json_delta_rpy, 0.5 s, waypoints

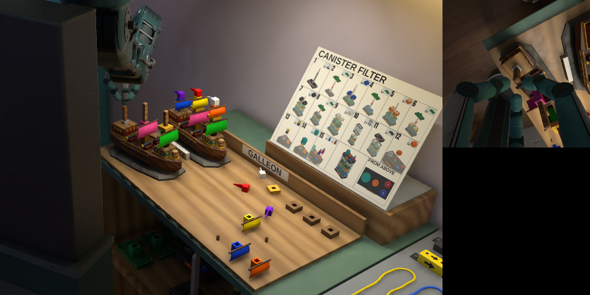R 584 258 985, -3 -2 -100, 9 -100 2, 21, tips 0 -19 152, 16 9 152, -16 9 152. Base. Camera -795 -590 1705, 82 32 -48, 39 -92 6

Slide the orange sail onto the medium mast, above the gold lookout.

{"arm": {"position": {"x": 0.0, "y": 0.1, "z": 89.9}, "rotation": {"roll": 0.0, "pitch": 0.2, "yaw": 0.0}, "thumb": {"thumb_x": 0.0, "thumb_y": 0.5, "thumb_z": 0.0}, "index": {"index_x": -0.2, "index_y": -0.4, "index_z": 0.0}, "middle": {"middle_x": -0.8, "middle_y": 0.2, "middle_z": 0.0}}, "base": {"forward": -0.2, "left": 0.0, "turn_left": 0.0}}
